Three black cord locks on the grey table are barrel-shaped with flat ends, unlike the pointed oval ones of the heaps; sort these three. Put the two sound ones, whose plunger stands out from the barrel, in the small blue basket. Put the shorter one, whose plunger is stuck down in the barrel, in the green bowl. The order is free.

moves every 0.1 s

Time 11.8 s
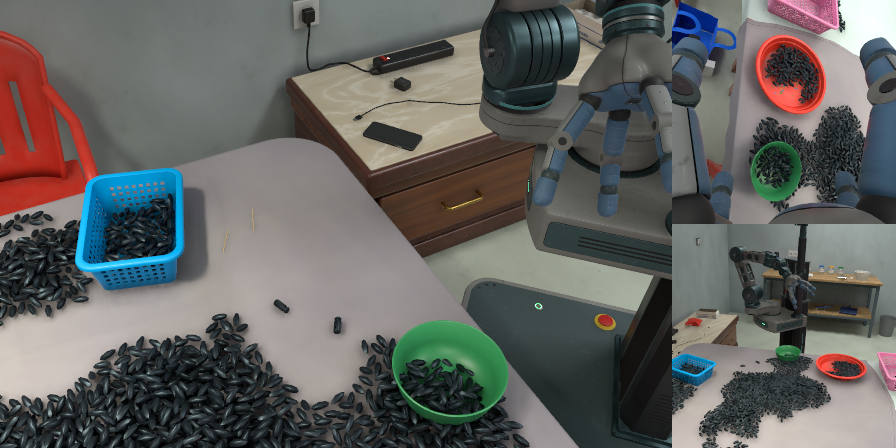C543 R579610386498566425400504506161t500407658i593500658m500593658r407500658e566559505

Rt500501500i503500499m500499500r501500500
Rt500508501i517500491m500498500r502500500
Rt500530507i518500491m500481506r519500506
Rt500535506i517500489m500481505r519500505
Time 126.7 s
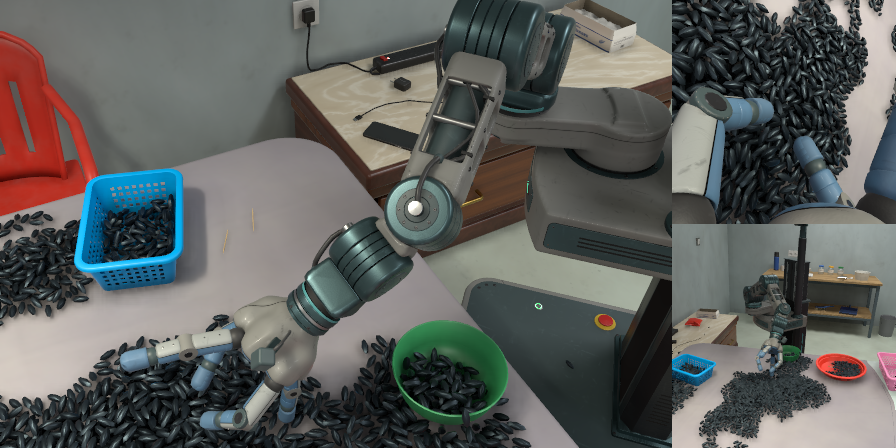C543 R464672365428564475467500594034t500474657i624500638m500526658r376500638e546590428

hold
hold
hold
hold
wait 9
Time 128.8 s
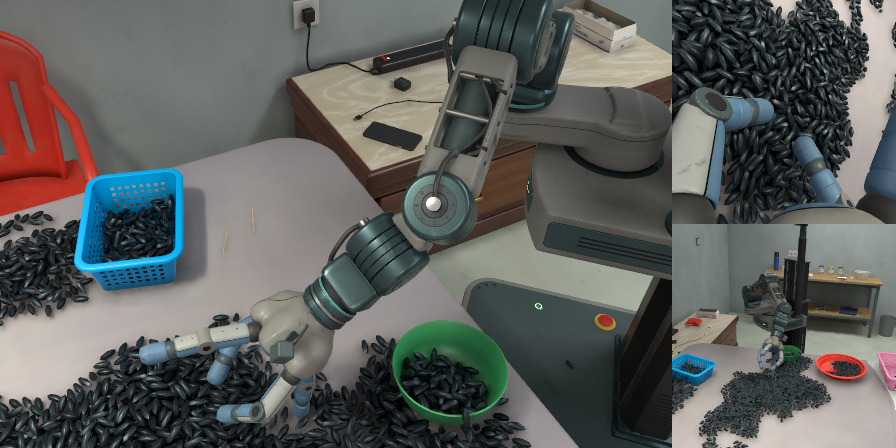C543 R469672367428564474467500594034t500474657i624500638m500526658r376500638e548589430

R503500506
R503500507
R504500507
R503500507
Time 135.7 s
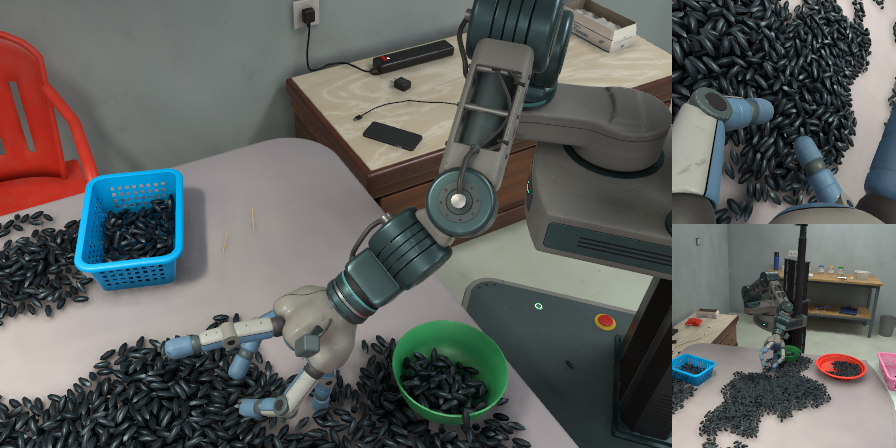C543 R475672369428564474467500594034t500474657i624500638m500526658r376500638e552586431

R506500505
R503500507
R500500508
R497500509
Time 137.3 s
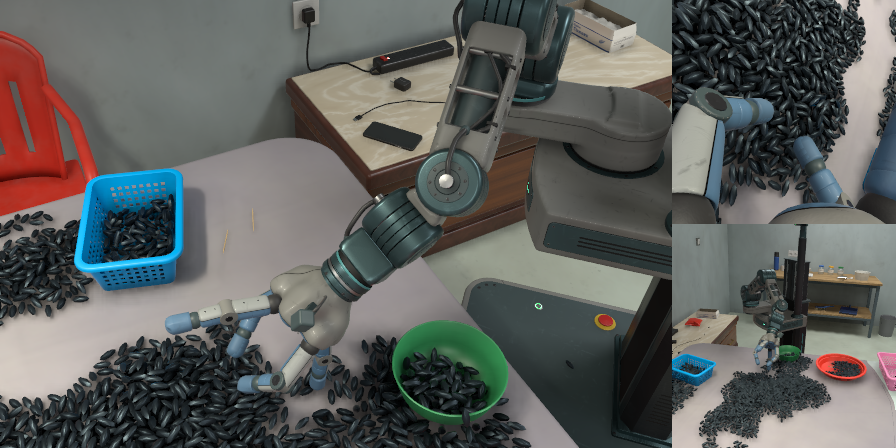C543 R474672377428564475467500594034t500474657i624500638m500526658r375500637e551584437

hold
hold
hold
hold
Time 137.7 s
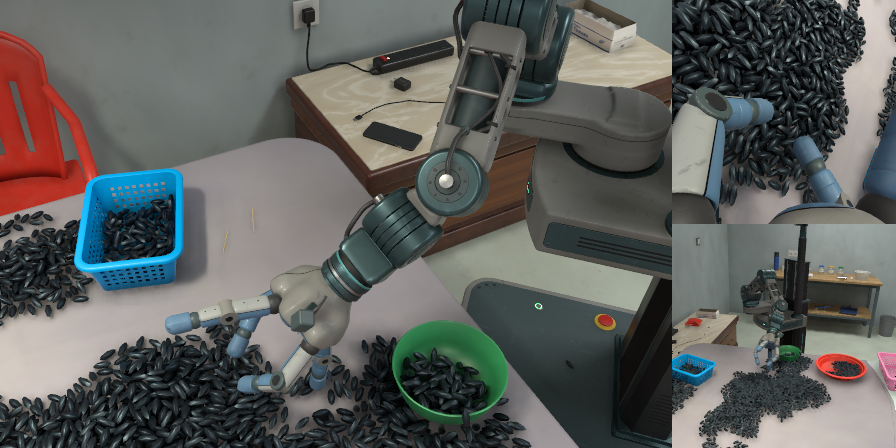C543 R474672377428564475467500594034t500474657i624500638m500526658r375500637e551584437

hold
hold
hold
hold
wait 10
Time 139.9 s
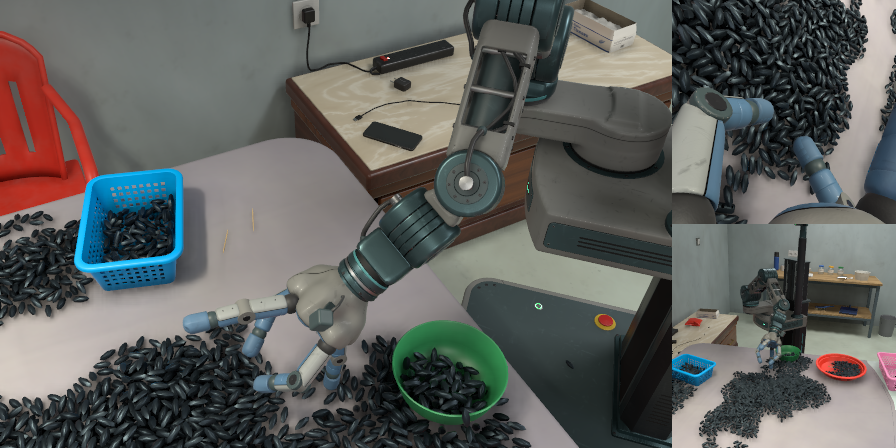C543 R478672378428564475467500594034t500474657i624500638m500526658r375500637e554583437

R497500507
R495500507
R494500507
R494500507
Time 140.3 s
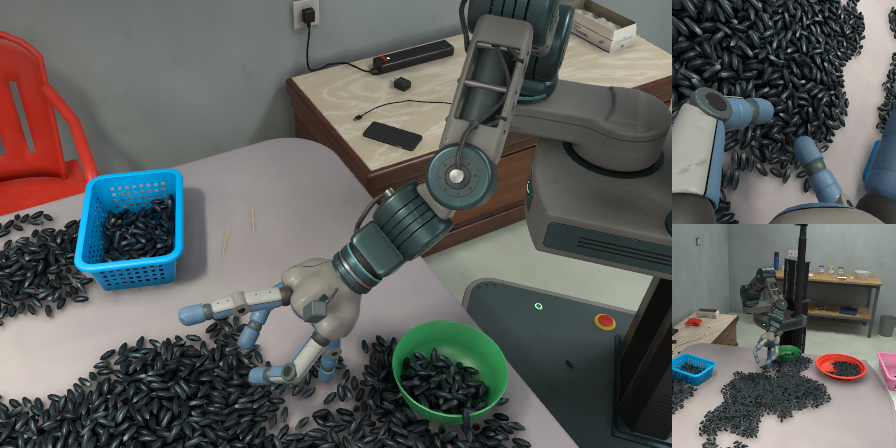C543 R476672381428564474467500594034t500474657i624500638m500526658r375500637e553582438

R494500507
R494500508
R495500507
R495499507
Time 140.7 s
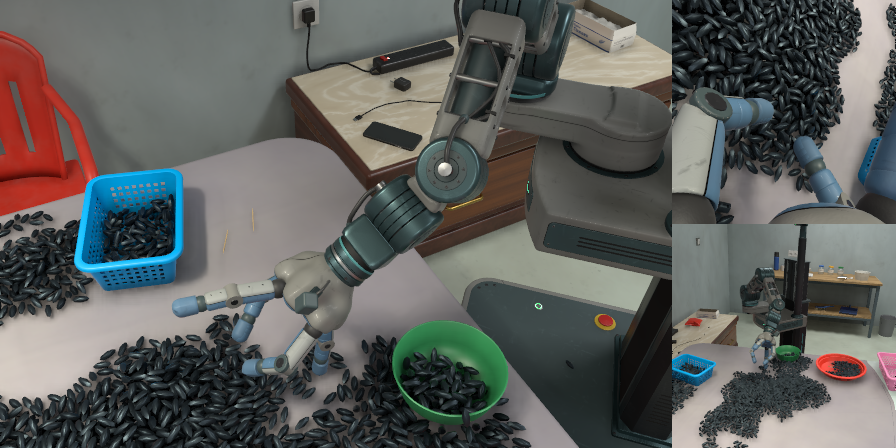C543 R474672383428564475467500594034t500474657i624500638m500526658r375500637e552582440

R494499506
R494500507
hold
R499500502
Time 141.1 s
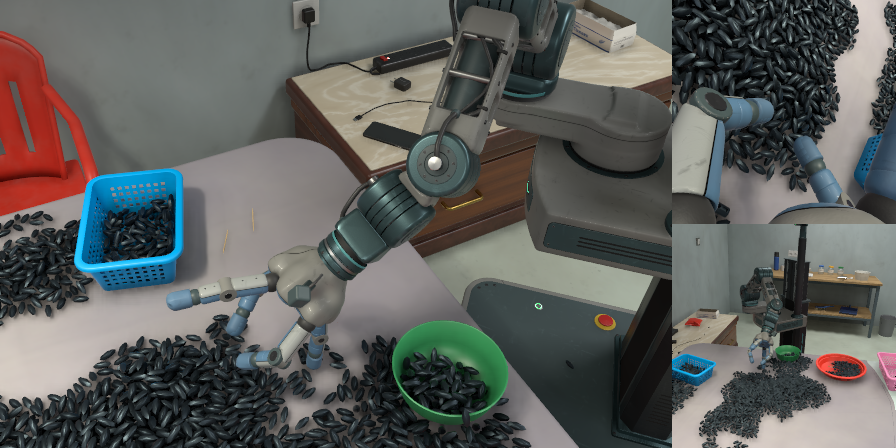C543 R472672386428564475467500594034t500474657i624500638m500526658r375500637e551582442

hold
hold
hold
hold
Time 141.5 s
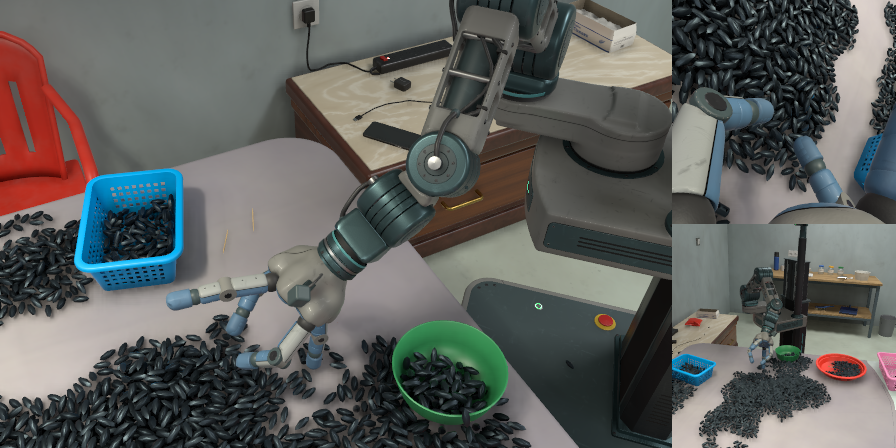C543 R472672386428564475467500594034t500474657i624500638m500526658r375500637e551582442

hold
hold
hold
hold
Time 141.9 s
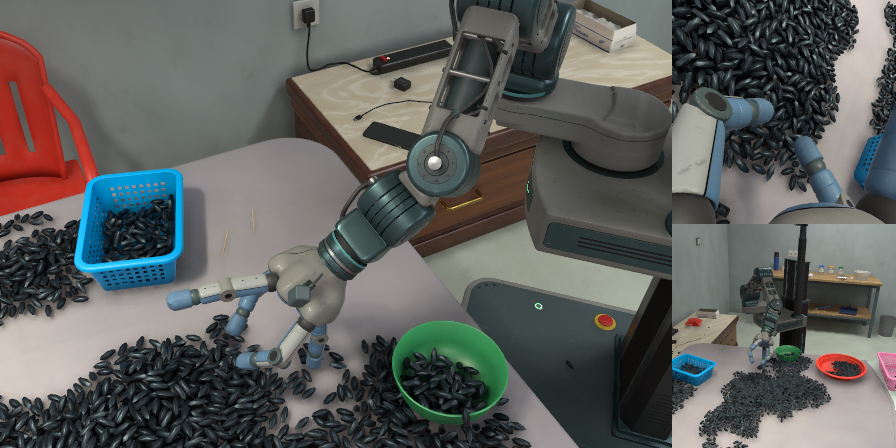C543 R472672386428564475467500594034t500474657i624500638m500526658r375500637e551582442

hold
hold
hold
hold
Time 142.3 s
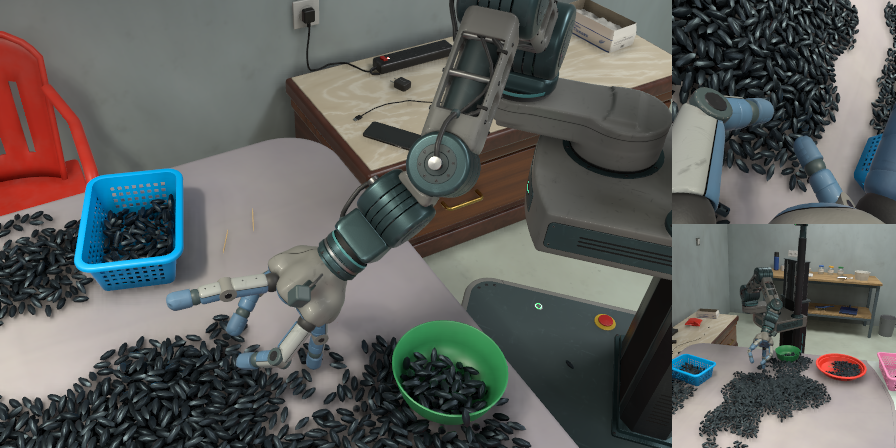C543 R472672386428564475467500594034t500474657i624500638m500526658r375500637e551582442

hold
hold
hold
hold
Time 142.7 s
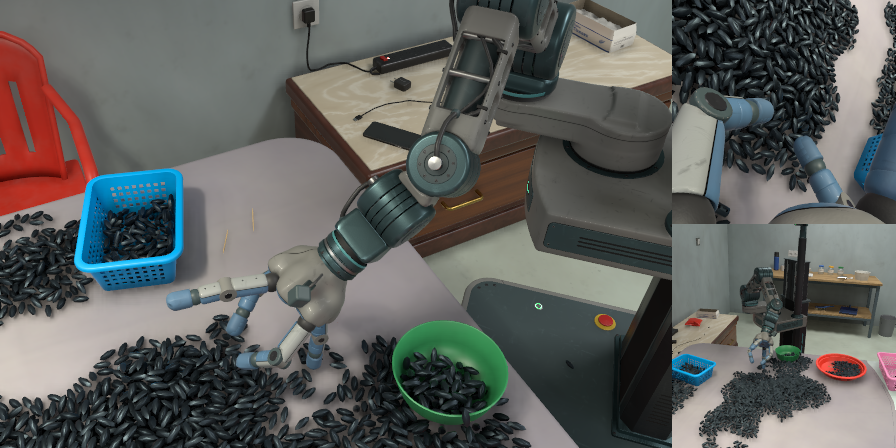C543 R472672386428564475467500594034t500474657i624500638m500526658r375500637e551582442

hold
hold
hold
hold
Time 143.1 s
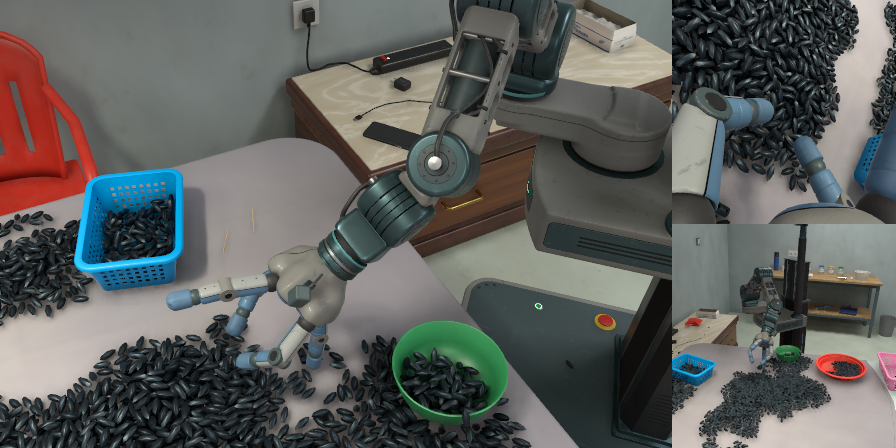C543 R472672386428564475467500594034t500474657i624500638m500526658r375500637e551582442

hold
hold
R499500496
R498500493
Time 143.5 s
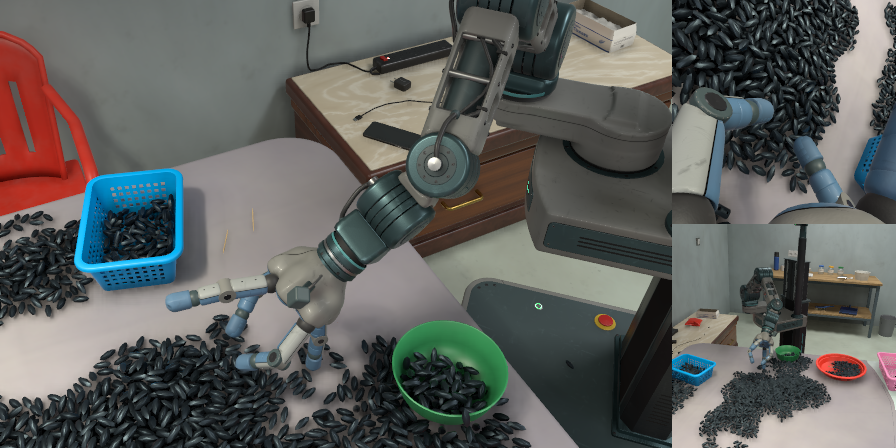C543 R472672385428564475467500594034t500474657i624500638m500526658r375500637e551582442

R496500493
R494499497
R494500502
R496500505
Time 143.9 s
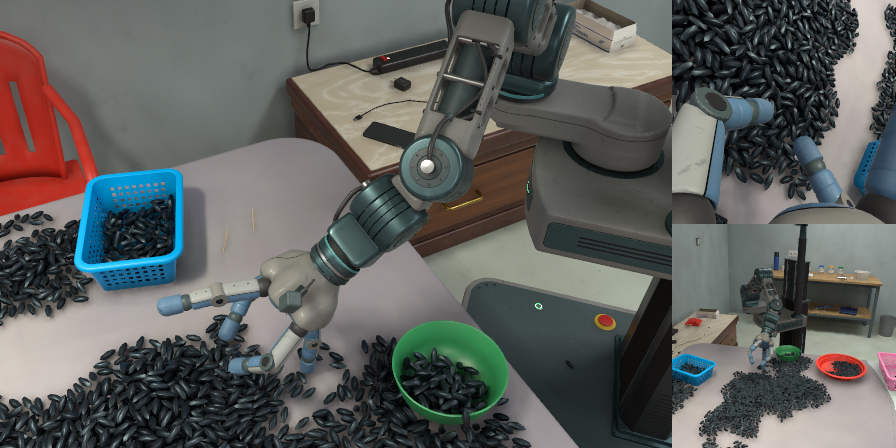C543 R470672384428564475467500594034t500474657i624500638m500526658r375500637e550583441

R497500508
R497500508
R497500509
R497500509
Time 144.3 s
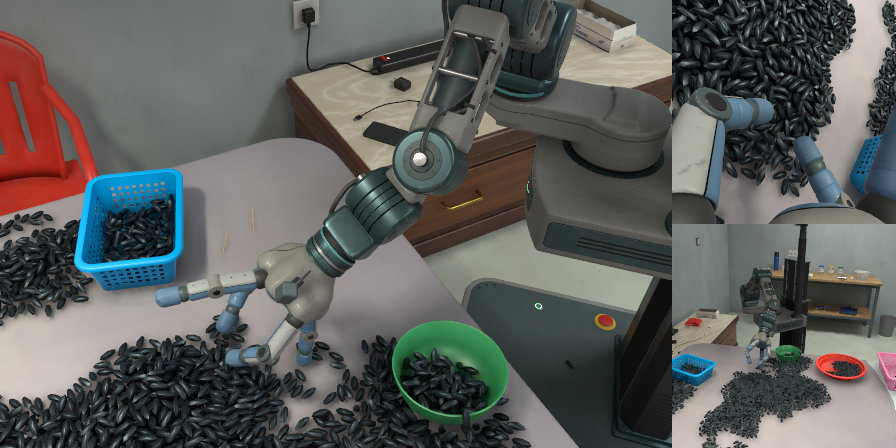C543 R469672388428564475467500594034t500474657i624500638m500526658r375500637e549582443

R497499508
R497499508
R497500508
R497500509
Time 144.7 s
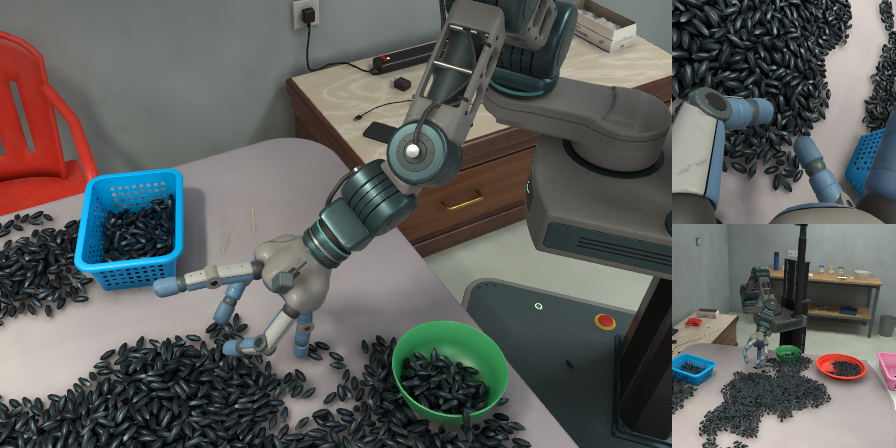C543 R467672391428564474467500594034t500474657i624500638m500526658r375500637e548581445

R497500508
R497500508
R497500509
R497500508
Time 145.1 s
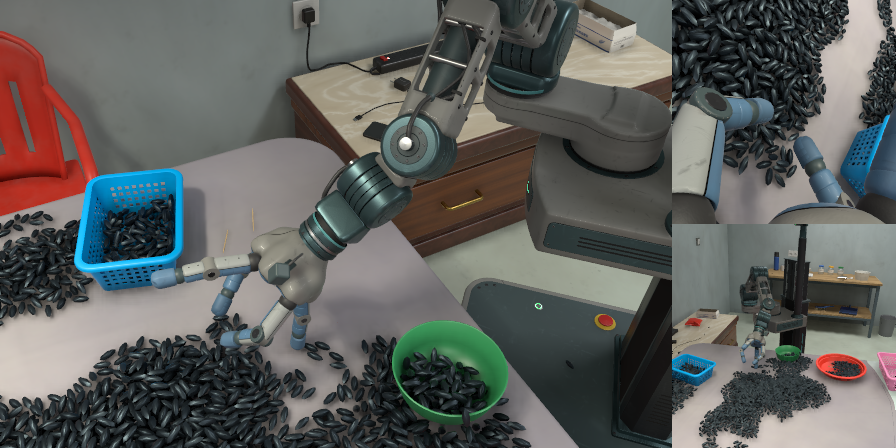C543 R466672395428564475467500594034t500474657i624500638m500526658r375500637e548581448

R498500505
hold
hold
hold
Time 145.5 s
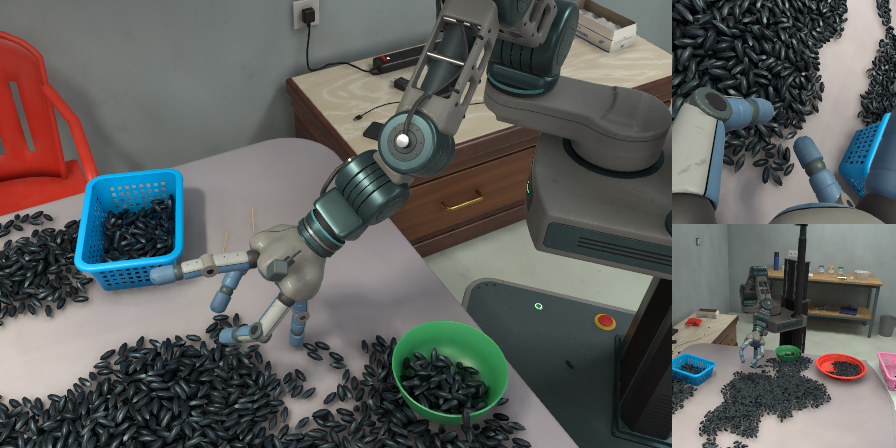C543 R466672395428564475467500594034t500474657i624500638m500526658r375500637e547581448

hold
hold
hold
hold
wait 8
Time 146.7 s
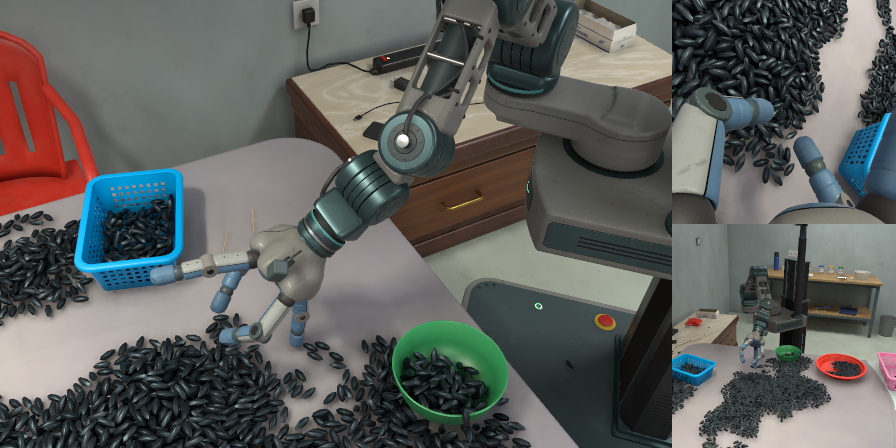C543 R466672395428564475467500594034t500474657i624500638m500526658r375500637e547581448

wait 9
R500500501
R500500504
R499499508
R499499511
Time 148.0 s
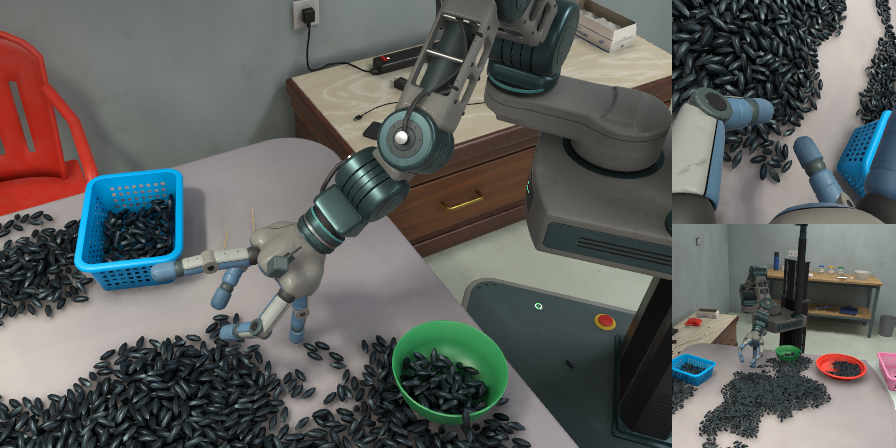C543 R466672397428564475467500594034t500474657i624500638m500526658r375500637e547580449

R499500512
R499500511
R499499509
R500494502
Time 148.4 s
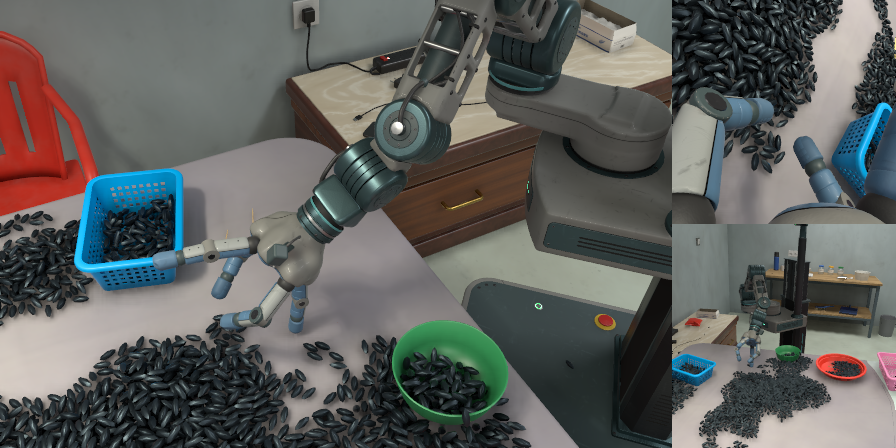C543 R465672402428564475467500594034t500474657i624500638m500526658r375500637e547579453

R501488496
R502482494
R503479497
R503481499
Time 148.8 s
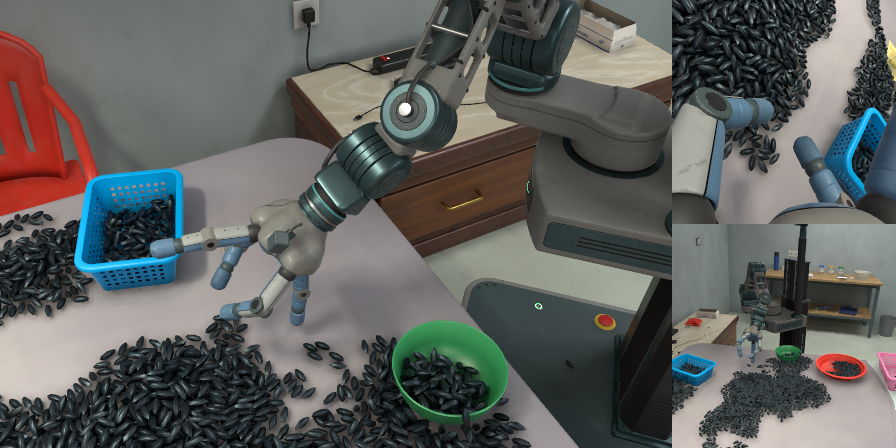C543 R466664400428564474467500594034t500474657i624500638m500526658r375500637e550576454

R502487499
R501493499
hold
hold
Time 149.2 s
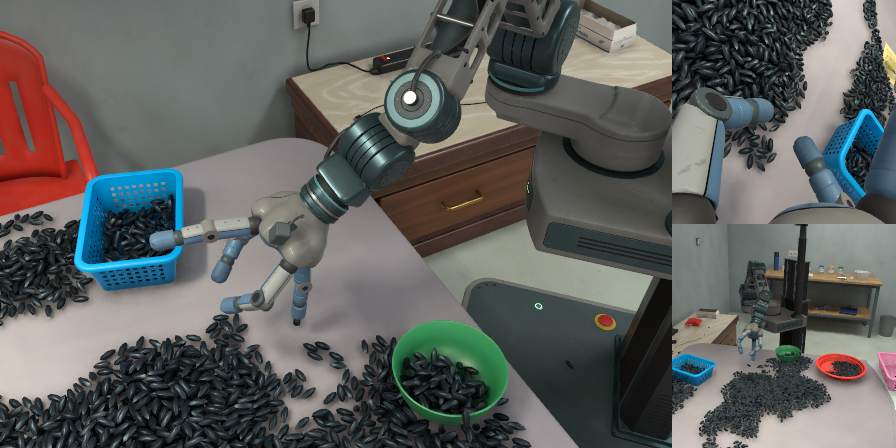C543 R467662399428564475467500594034t500474657i624500638m500526658r375500637e551574455

hold
hold
hold
Rr508500507
hold
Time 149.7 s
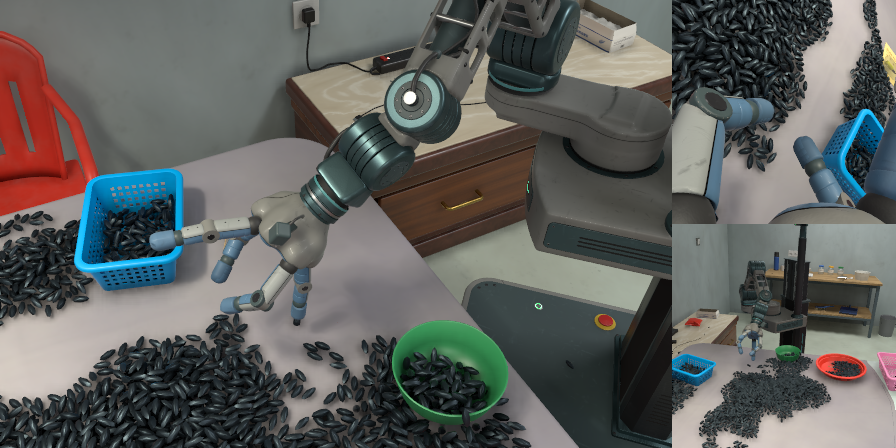C543 R467662399428564475467500594034t500474657i624500638m500526658r376500637e551574455

Rr508500507
Rr508500506
Rr508500506
Rr508500506
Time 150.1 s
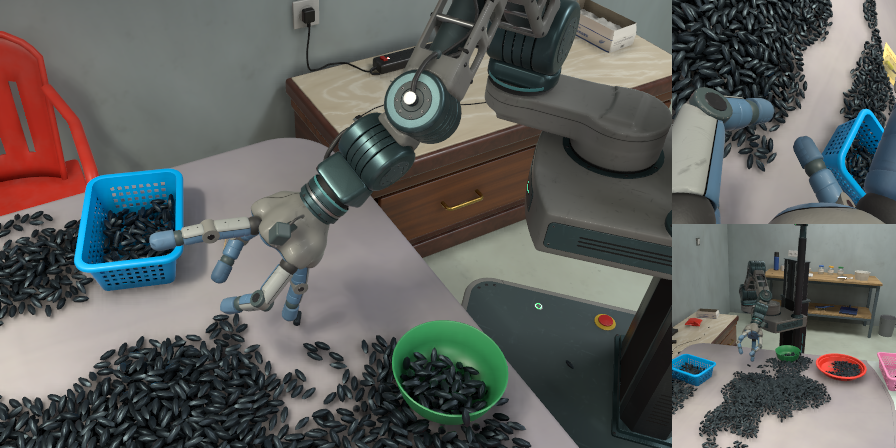C543 R467662399428564475467500594034t500474657i624500638m500526658r387500647e551574455

Rr508500506
Rr508500505
Rr509500505
Rr509500505
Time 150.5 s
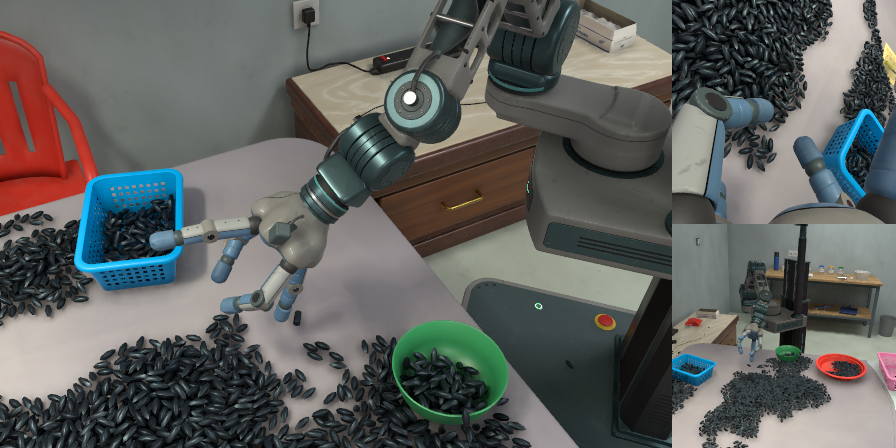C543 R467662399428564475467500594034t500474657i624500638m500526658r395500653e551574455

Rr509500505
Rr509500504
Rr509500504
Rr509500504
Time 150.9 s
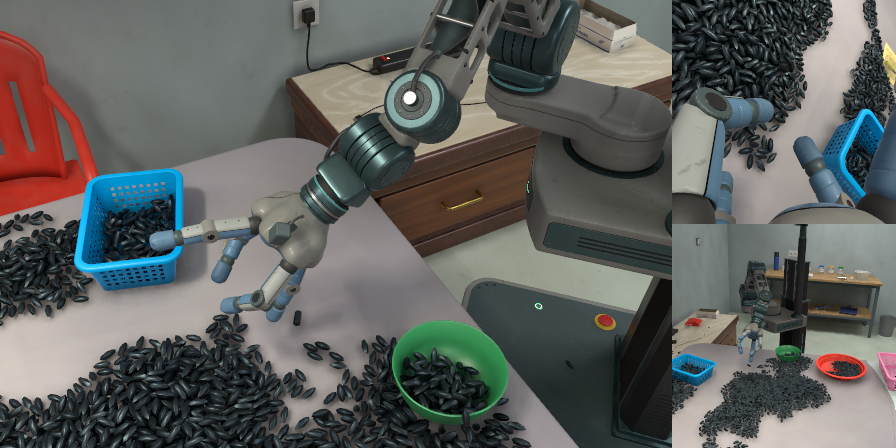C543 R467662399428564475467500594034t500474657i624500638m500526658r407500659e551574455

Rr509500504
R503500501r509500503
R508501503500502500500r509500503
R515502506500503501500r509500503
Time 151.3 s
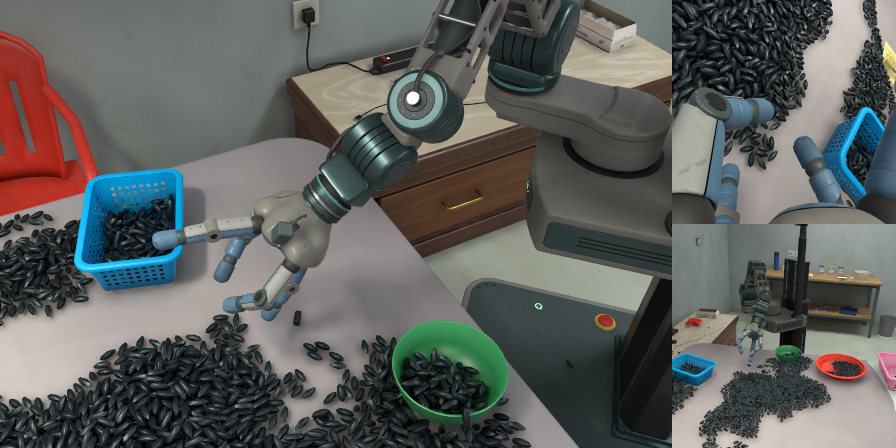C543 R468662400427564475468500595034t500474657i624500638m500526658r418500663e552574455

R522503508500505500500r510500503
R529504511501507500500r510500502
R535505512501508500500r510500502
R538506513500508500500r510500502
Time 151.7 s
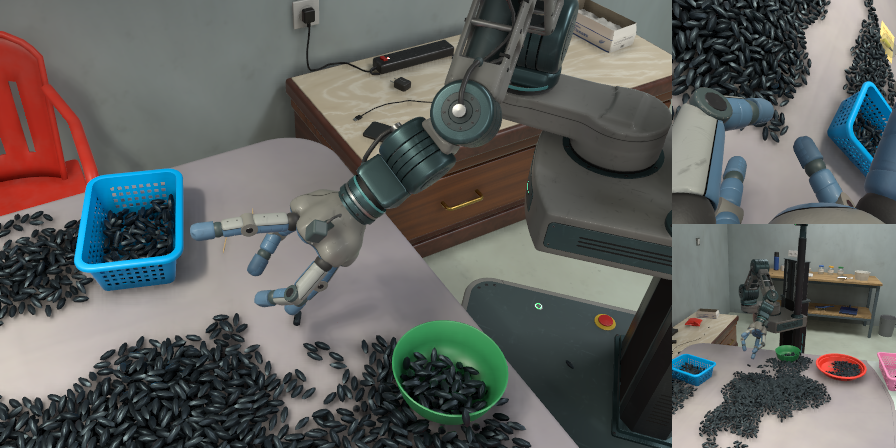C543 R478663404426564481475500597034t500474657i624500638m500526658r428500666e558572454

R537505513500509500500r510500502
R534505512501508500500r510500501
R531505510501507500500r510500501
R526504510500506500500r510500501
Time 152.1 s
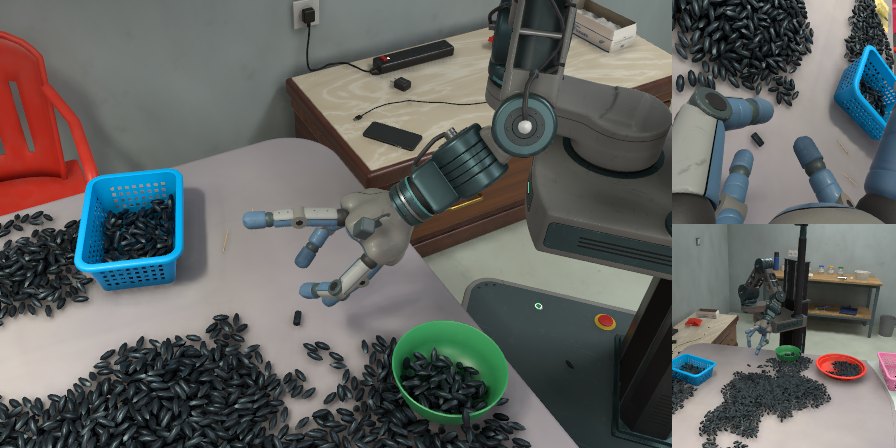C543 R493665409424564489486500599034t500474657i624500638m500526658r439500668e567571452

R522503508500506500500r510500501
R517502506501505500500r510500500
R513502504501503500500r510500500e509503500
R508502503r510500500
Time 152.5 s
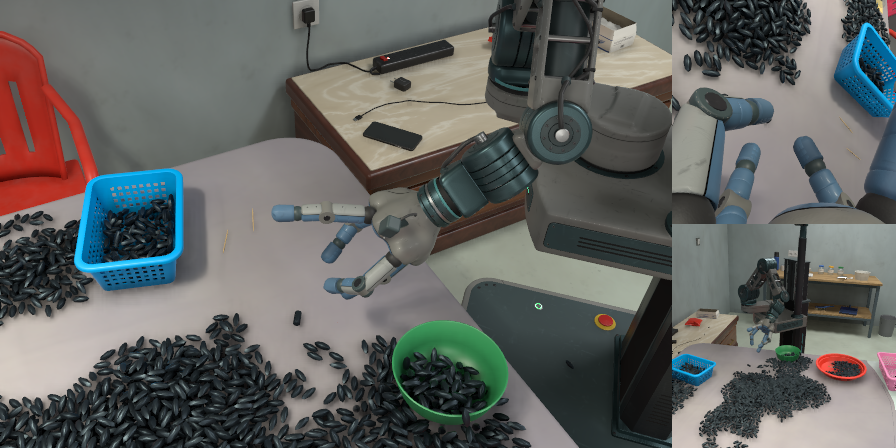C543 R501666412423564495493500600034t500474657i624500638m500526658r451500668e571571451

R504501502r510500500
Rr510500499
Rr510500499
Rr510500499
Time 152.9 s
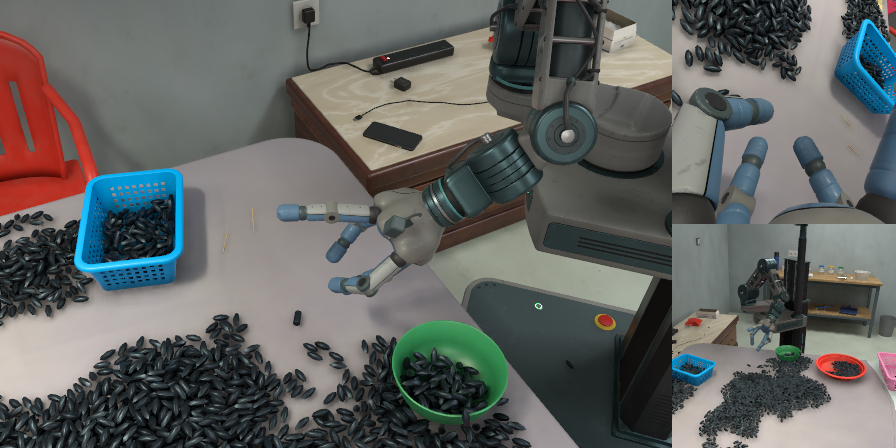C543 R503667413423564495494500600034t500474657i624500638m500526658r462500668e572572451

Rr510500498
Rr510500498
Rr510500498
Rr509500498
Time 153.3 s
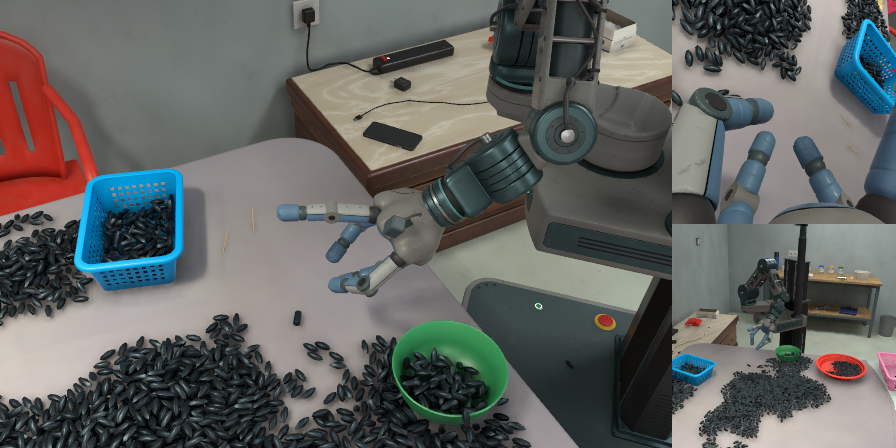C543 R503667413423564495494500600034t500474657i624500638m500526658r475500666e572572451

Rr509500497
Rr509500497
Rr509500497
Rr509500497
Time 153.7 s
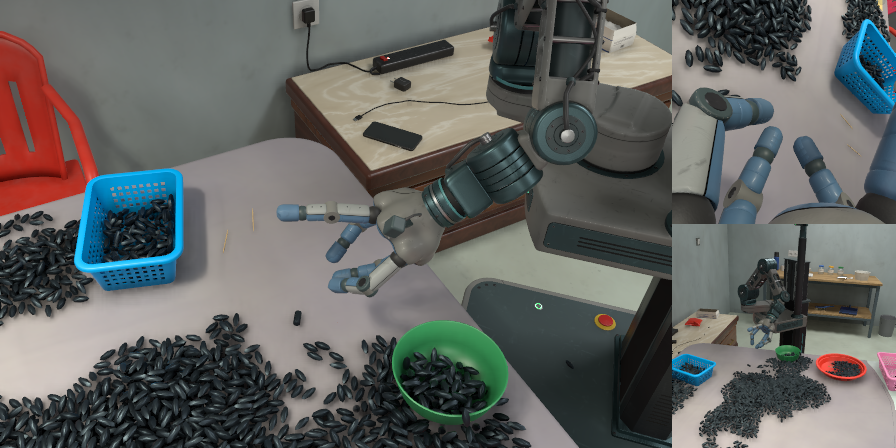C543 R503667413423564495494500600034t500474657i624500638m500526658r486500663e572572451

Rr509500496
Rr509500496
Rr509500496
Rr509500496
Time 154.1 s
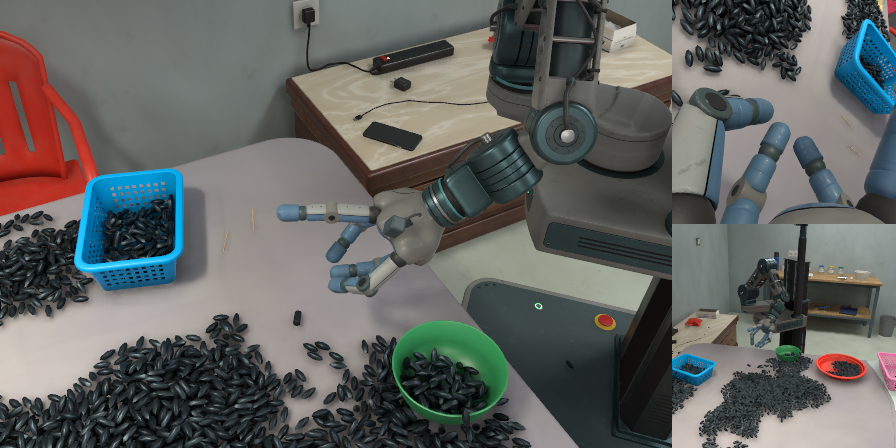C543 R503667413423564495494500600034t500474657i624500638m500526658r496500659e572572451

Rr508500496
hold
Rr503500498
Rr502500498
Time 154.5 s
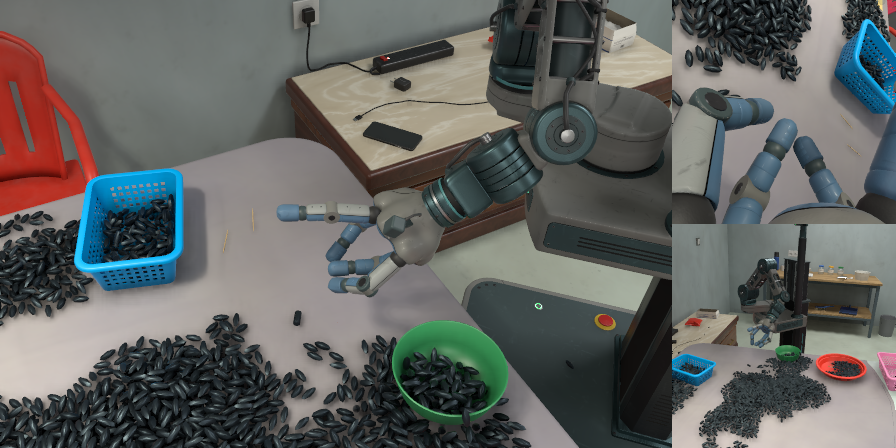C543 R503667413423564495494500600034t500474657i624500638m500526658r503500655e572572451

hold
Rr502500498
Rr502500498
Rr502500498
Rr502500498
Rr502500498
Rr502500498
Rr502500498
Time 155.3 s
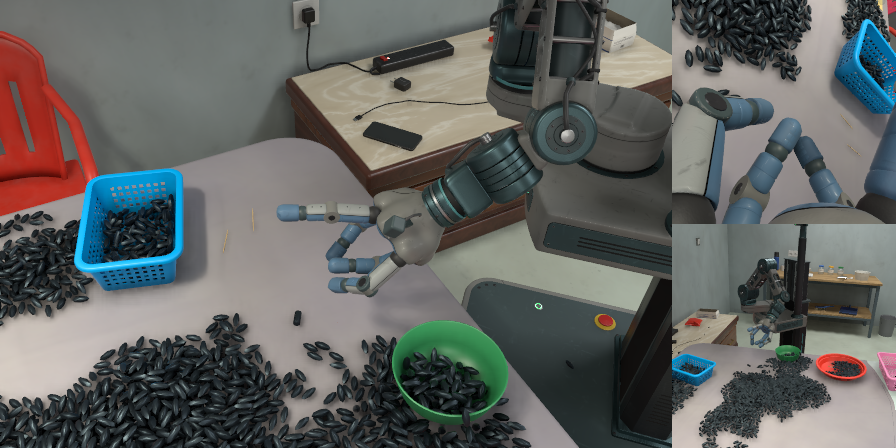C543 R503667413423564495494500600034t500474657i624500638m500526658r509500650e572572451

Rr502500498
Rr502500498
Rr502500498
Rr502500498
Rr502500498
Rr502500498
Rr501500498
Rr501500498
Rr501500498
Rr502500498
Rr502500498
Rr502500498
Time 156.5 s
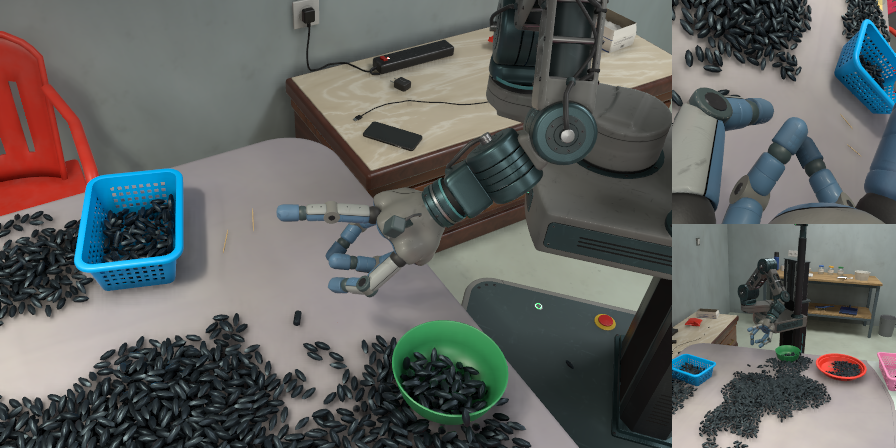C543 R503667413423564495494500600034t500474657i624500638m500526658r515500643e572572451

Rr501500498
Rr501500498
Rr501500498
Rr501500498
Rr501500498
Rr501500498
Rr501500498
Rr501500498
Rr501500498
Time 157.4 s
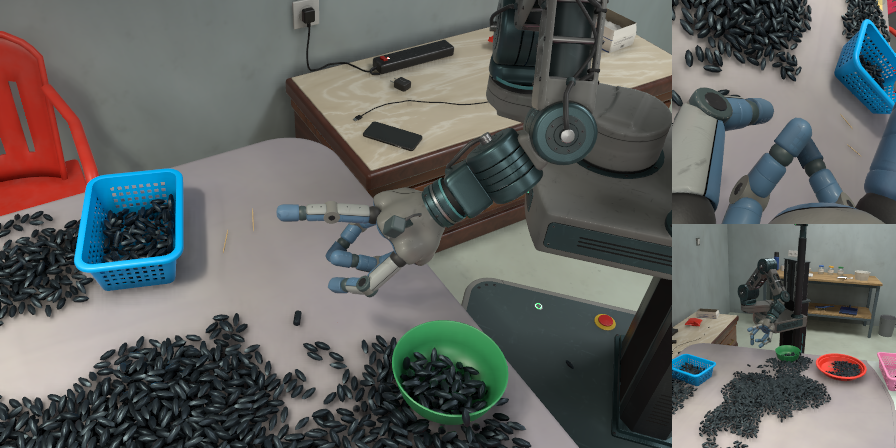C543 R503667413423564495494500600034t500474657i624500638m500526658r517500638e572572451

Rr501500498
Rr501500498
Rr501500498
Rr501500498
Rr501500498
Rr501500498
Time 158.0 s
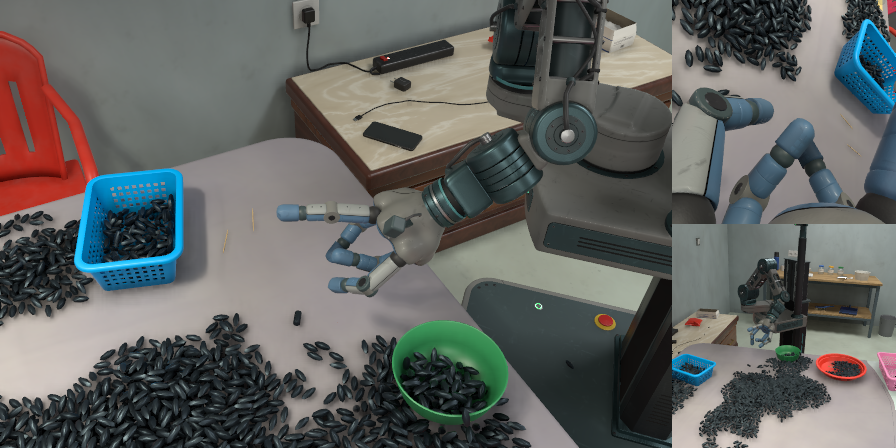C543 R503667413423564495494500600034t500474657i624500638m500526658r519500634e572572451

Rr501500498
Rr501500498
Rr501500498
Rr501500498
Rr501500498
Rr501500498
Rr501500498
Rr501500498
Rr501500498
Rr501500498
Rr501500498
Rr500500498
Rr500500498
Rr500500498
Rr501500497
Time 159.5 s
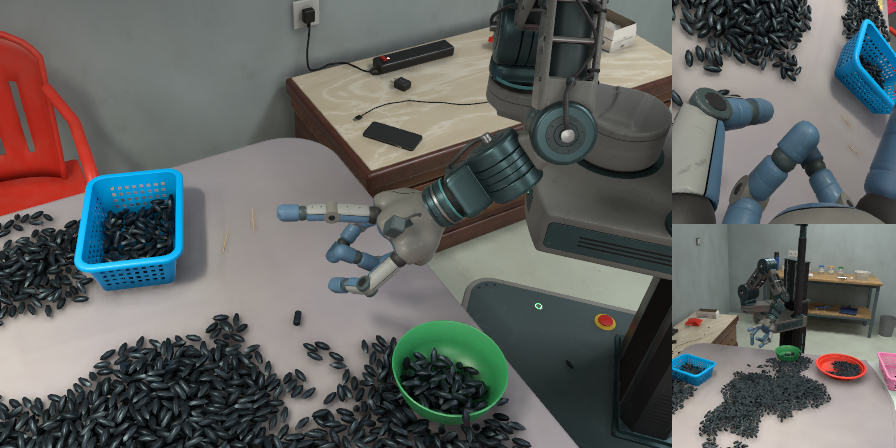C543 R503667413423564495494500600034t500474657i624500638m500526658r522500625e572572451

Rr501500497
Rr501500497
Rr501500497
Rr501500497
Rr501500497
Rr500500497
Rr500500497
Rr500500497
Rr501500497
Rr501500497
Rr501500497
Rr500500497
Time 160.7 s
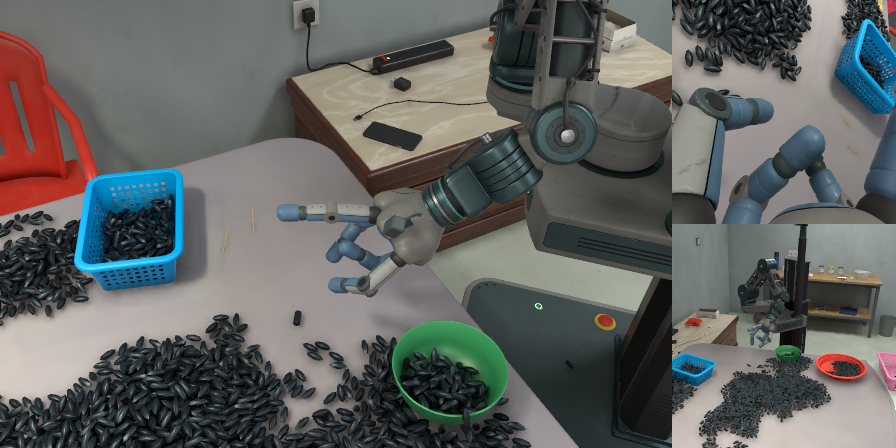C543 R503667413423564495494500600034t500474657i624500638m500526658r524500617e572572451

Rr500500497
Rr500500497
Rr500500497
Rr500500497
Rr500500497
Rr500500497
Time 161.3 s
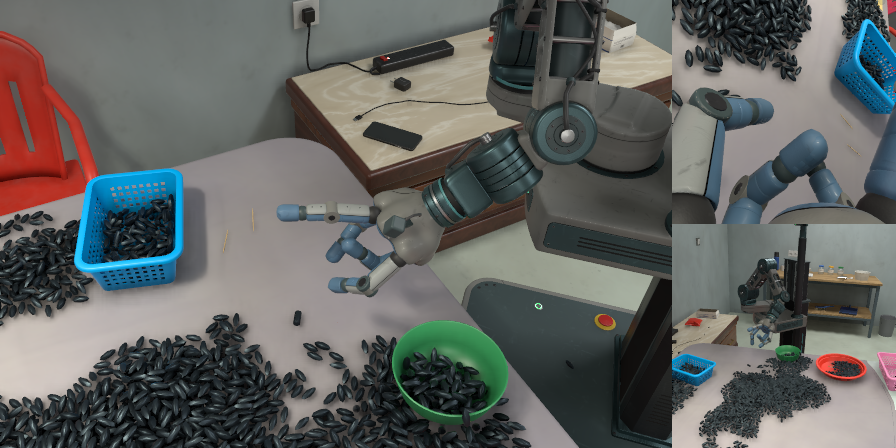C543 R503667413423564495494500600034t500474657i624500638m500526658r525500609e572572451

Rr500500497
Rr500500497
Rr500500497
Rr500500497
Rr500500497
Rr500500497
Rr500500497
Rr500500497
Rr500500497
Rr499500497
Rr499500497
